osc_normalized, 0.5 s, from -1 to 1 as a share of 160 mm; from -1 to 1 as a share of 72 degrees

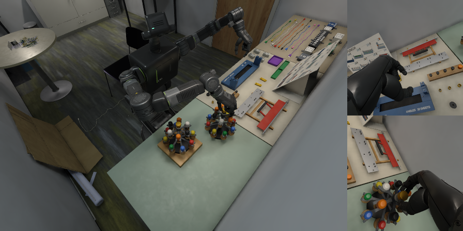R 562 4 215, 0 -1 -100, 81 59 -1, 22, tips 16 28 124, 24 64 125, 7 66 125, -10 40 65, -22 39 59. L 400 398 279, 3 -20 -98, -99 -15 0, 21, tips 15 -22 124, 15 -72 126, 6 -43 74, -10 -40 66, -21 -39 59. Base. Camera 788 -553 913, -46 40 -80, 71 70 -6

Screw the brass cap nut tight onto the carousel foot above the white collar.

[-0.001, 0.008, 0.004, -0.002, -0.001, -0.791, 0.88, 0.007, 0.013, -0.006, 0.000, -0.010, -0.002, 0.000, -0.008, -0.001, 0.001, 0.002, -0.022, -0.002, 0.008, -0.013, -0.002, 0.002, 0.000, 0.000, 0.000, 0.000, 0.58, 0.000, 0.000, 0.000, 0.000, 0.000, 0.000, 0.000, 0.000, 0.000, 0.000, 0.000, 0.000, 0.000, 0.000, 0.000, 0.000, 0.000, 0.000]
